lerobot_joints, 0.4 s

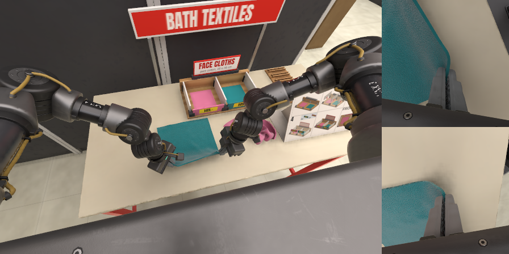R joints 82 40 -124 123 -43 -21 70, 361 -204 72, -1 25 -97, -100 -3 0, 3. L joints 81 8 -121 115 -47 -24 59, 354 19 72, 0 -26 -97, -78 60 -17, 3. Torso joints 860. Base. Head -12 58. Camera 118 -14 721, 52 -11 -85, -21 -98 0
{"right_j1.pos": 81.7, "right_j2.pos": 39.9, "right_j3.pos": -124.0, "right_j4.pos": 122.9, "right_j5.pos": -43.2, "right_j6.pos": -21.4, "right_j7.pos": 69.8, "right_grip.pos": 2, "left_j1.pos": 81.3, "left_j2.pos": 7.9, "left_j3.pos": -121.4, "left_j4.pos": 114.6, "left_j5.pos": -47.1, "left_j6.pos": -24.1, "left_j7.pos": 59.2, "left_grip.pos": 3, "t1.pos": 859.7, "forward.pos": 0.0, "left.pos": 0.0, "turn_left.pos": 0.0, "pan.pos": -11.9, "tilt.pos": 58.1}

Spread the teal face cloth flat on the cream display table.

{"right_j1.pos": 70.6, "right_j2.pos": 41.5, "right_j3.pos": -123.7, "right_j4.pos": 124.6, "right_j5.pos": -39.5, "right_j6.pos": -32.2, "right_j7.pos": 64.8, "right_grip.pos": 0, "left_j1.pos": 73.9, "left_j2.pos": 5.1, "left_j3.pos": -125.9, "left_j4.pos": 115.8, "left_j5.pos": -44.9, "left_j6.pos": -34.0, "left_j7.pos": 60.3, "left_grip.pos": 0, "t1.pos": 859.3, "forward.pos": 0.0, "left.pos": 0.0, "turn_left.pos": 0.0, "pan.pos": -11.9, "tilt.pos": 58.1}
